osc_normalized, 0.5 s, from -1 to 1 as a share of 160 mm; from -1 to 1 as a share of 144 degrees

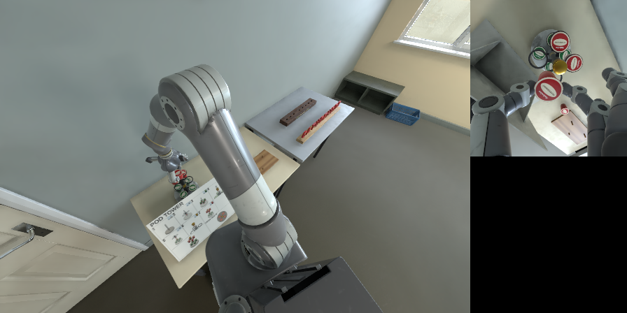R 541 217 1112, 7 -1 -100, 93 -37 7, 35, tips 0 -31 175, 30 94 176, 0 27 178, -30 95 176. Base. Camera 8 125 1818, 57 -26 -78, -41 -91 0

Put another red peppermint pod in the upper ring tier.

[0.069, -0.196, -0.296, -0.001, 0.001, 0.009, 0.73, 0.000, 0.000, 0.000, 0.000, 0.000, 0.000, 0.000, 0.000, 0.000, 0.000, 0.000, 0.000, 0.000, 0.000, 0.000]
